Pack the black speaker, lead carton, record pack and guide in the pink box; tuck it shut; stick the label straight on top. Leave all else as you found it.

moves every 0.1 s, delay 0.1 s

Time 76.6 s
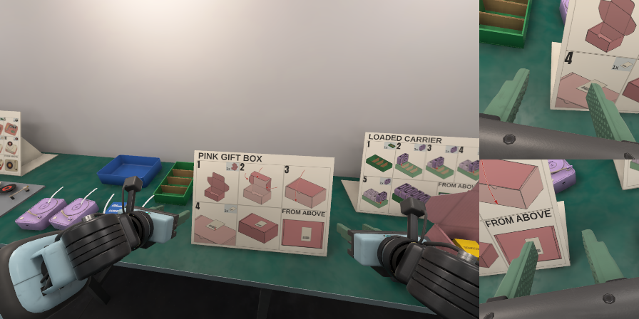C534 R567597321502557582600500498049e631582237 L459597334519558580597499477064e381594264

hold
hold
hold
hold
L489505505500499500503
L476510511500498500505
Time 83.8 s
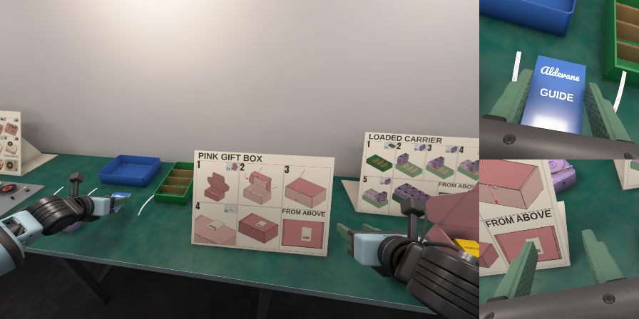C534 R567597321502558582600500498049e631582237 L399618366507557582600500491057e364576251

L552482474500504500500
L552482474500504500500
L551483474500504500500
L552483473500503500500e511516509
L551482474500503500500e515520512
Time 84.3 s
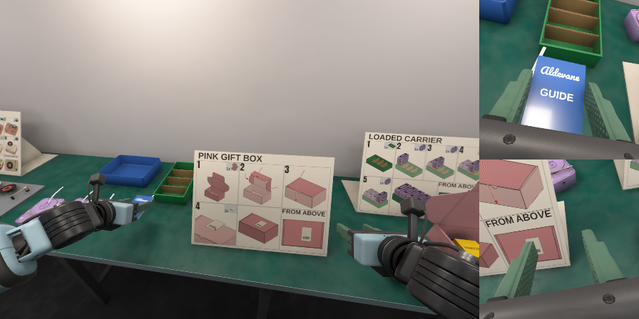C534 R567597321502558582600500498049e631582237 L428608351512557581599501484057e367580253

L550482475500504499500
L550483474500504499500
L548484475500503500500
L539486480
L528490486500502500500
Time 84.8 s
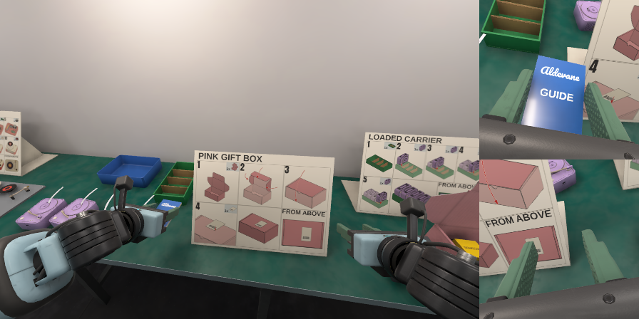C534 R567597321502558582600500498049e631583237 L455599337518557580598500478057e379591263

L515495493
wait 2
L500500500
hold
B500499500
B500497500
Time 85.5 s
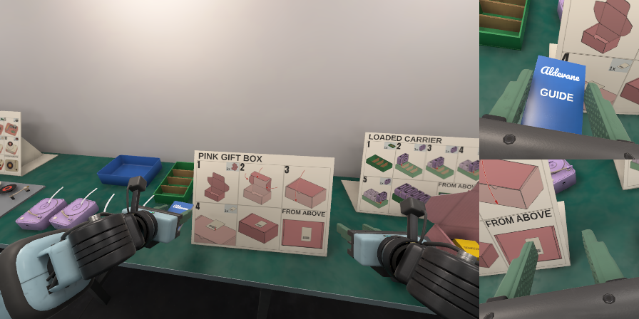C534 R567597321502558582600500498049e631583237 L460597335519557580597500477057e382592266

B499494500
B499492500
B498490500
B498488500
B498486500
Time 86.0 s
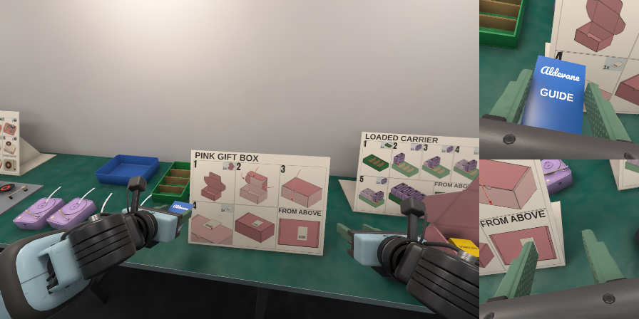C534 R567597321502558582600500498049e632582237 L460597335519557580597500477057e383592265

B498484500
B498482500
B497480500
B497478500
B496476500
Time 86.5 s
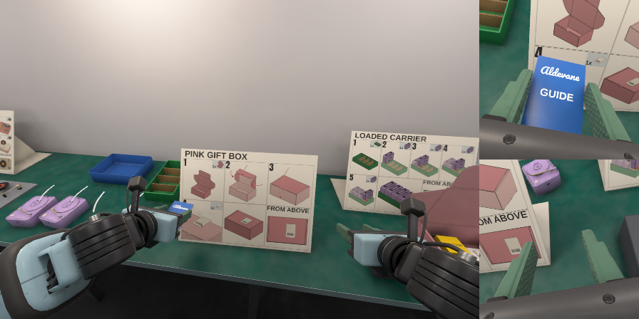C534 R567597321502558582600500498049e632582236 L460597335519557580597500477057e383592265

B496474500
B496473500
B496471500
B496470500
B496468500
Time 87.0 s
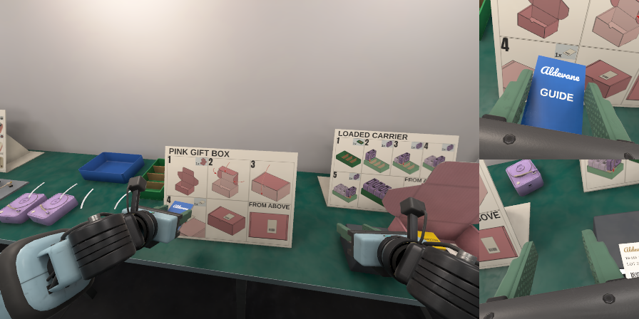C534 R567597321502558582600500498049e631583237 L460597335519557580597500477057e382592266

B495467499
B495466499
B495465500
B495464500
B495463500
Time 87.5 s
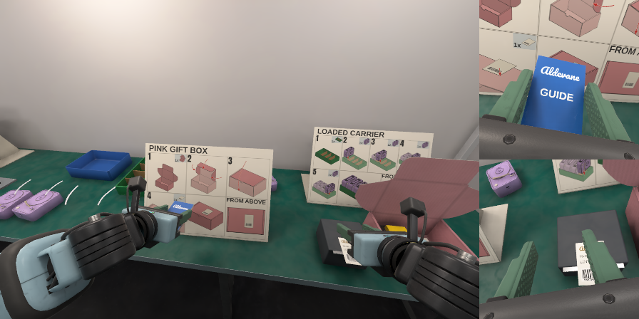C534 R567597321502558582600500498049e631583237 L460597335519557580597500477057e382592266

B495462500
B494461500
B494461500
B494461500
B495461500
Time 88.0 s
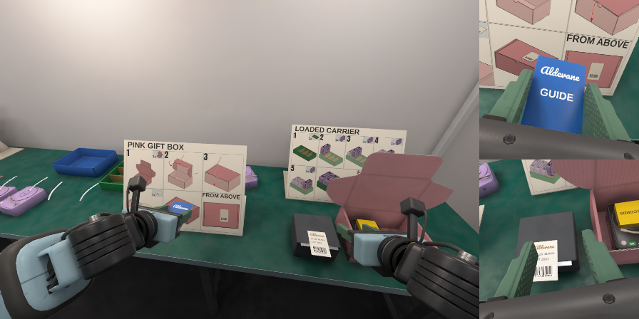C534 R567597321502558582600500498049e633583236 L460597335519557580597500477057e384592265

B495460500
B494460500
B494460499
B494461499
B495462500
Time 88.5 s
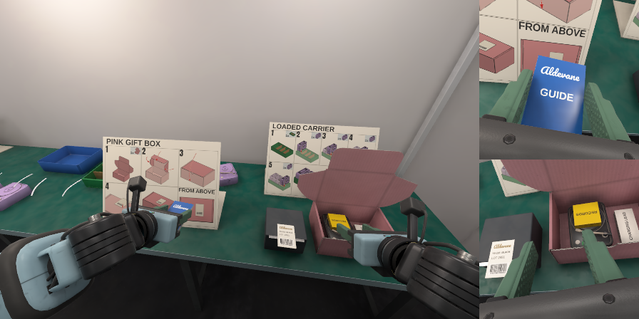C534 R567597321502557582600500498049e633583237 L460597335519557580597500477057e384592265

B495461500
B495462500
B494463500
B494464500
B495465500
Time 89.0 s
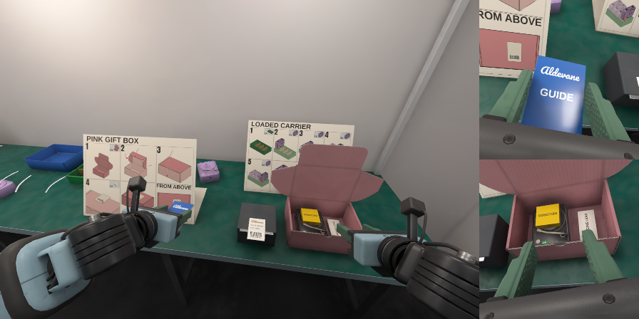C534 R567597321502558582600500498049e631582237 L460597335519557580597500477057e381592265

B496466500
B496467500
B495468500
B495470500
B496472500
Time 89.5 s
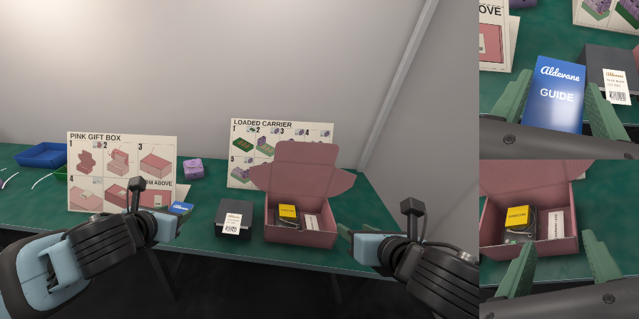C534 R567597321502558582600500498049e632582236 L460597335519557580597500477057e383592265

B497474500
B497475500
B496477500
B496478500
B497480499
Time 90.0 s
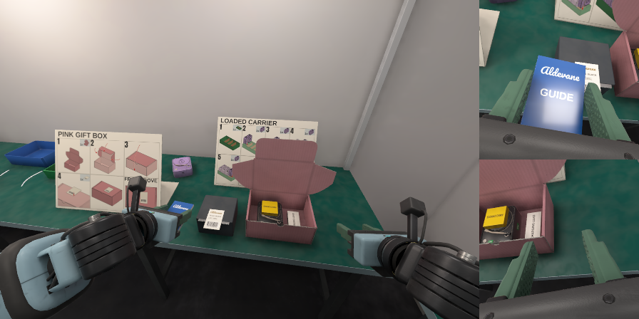C534 R567597321502558582600500498049e632582237 L460597335519557580597500477057e383592265

B498483499
B498485500
B498487501
B498488500
B499490500
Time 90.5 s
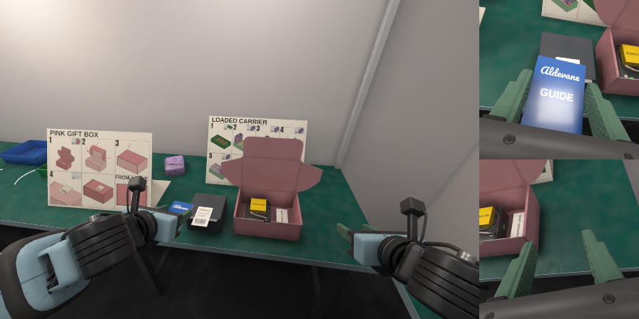C534 R567597321502558582600500498049e632582237 L460597335519557580597500477057e382592265

B499493500
B499495500
hold
hold
hold
